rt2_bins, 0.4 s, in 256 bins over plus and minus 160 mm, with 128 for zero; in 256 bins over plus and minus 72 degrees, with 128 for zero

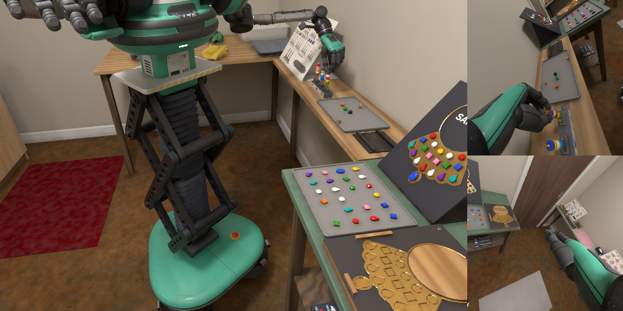R 342 -377 1263, 0 0 -100, 100 0 0, 30, tips 55 104 74, 27 143 97, 5 153 102, -18 145 97, -40 123 85. L 153 654 918, 1 0 -100, -96 27 -1, 3, tips 18 -39 124, 22 -61 126, 4 -52 124, -12 -51 122, -28 -53 109. Base. Camera 799 -507 1334, -62 57 -55, 70 72 -4

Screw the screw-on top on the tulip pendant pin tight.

0 128 128 128 128 128 128 177 128 128 128 128 128 128 128 128 128 128 128 128 128 128 128 129 128 128 128 128 100 255 128 129 129 128 129 128 128 128 128 128 128 128 128 128 128 128 128 128
